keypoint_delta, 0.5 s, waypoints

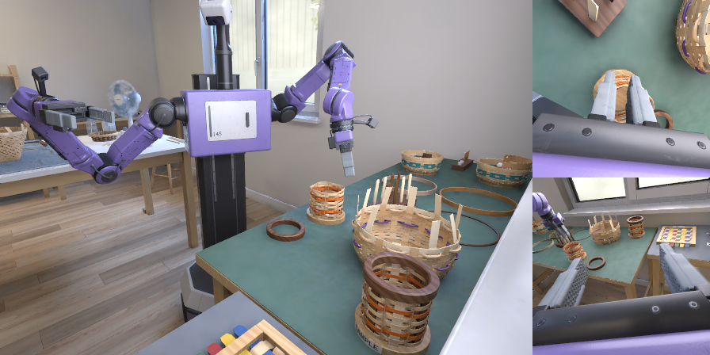R -416 81 694, 93 13 -34, -35 0 -94, 94. L 251 257 830, 18 96 -22, -30 -16 -94, 18. Base. Camera 400, 0 31 95, 100 0 0

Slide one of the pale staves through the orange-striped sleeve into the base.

R500500500 L567493492503511537457505537 B500500500
